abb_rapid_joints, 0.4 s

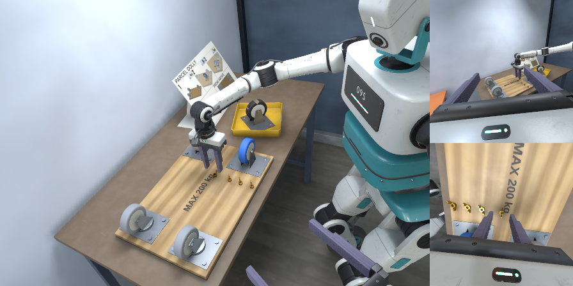R joints 74 25 -75 63 -107 90 -19, 582 -190 74, 0 0 -100, 82 -57 0, 48. L joints 10 71 21 81 -35 83 -62, 461 406 427, 46 -89 -7, -89 -46 3, 128. Torso joints 330. Base. Camera 536 686 919, 2 -77 -64, -98 10 -15
T_ROB_R: MoveAbsJ [73.6,24.7,-75.0,63.0,-106.6,90.2,-19.1], vmax, fine, tool0;
T_ROB_R: g_MoveTo 47.7;
T_ROB_L: MoveAbsJ [10.1,70.7,20.6,80.7,-34.5,82.6,-61.7], vmax, fine, tool0;
T_ROB_L: g_MoveTo 128.0;
Set_torso [330.3];
Set_base [0.0,0.0,0.0];

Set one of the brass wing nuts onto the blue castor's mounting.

T_ROB_R: MoveAbsJ [72.1,24.3,-75.6,61.7,-107.3,88.2,-19.8], vmax, fine, tool0;
T_ROB_R: g_MoveTo 15.7;
T_ROB_L: MoveAbsJ [10.2,70.7,20.6,80.7,-34.5,82.6,-61.7], vmax, fine, tool0;
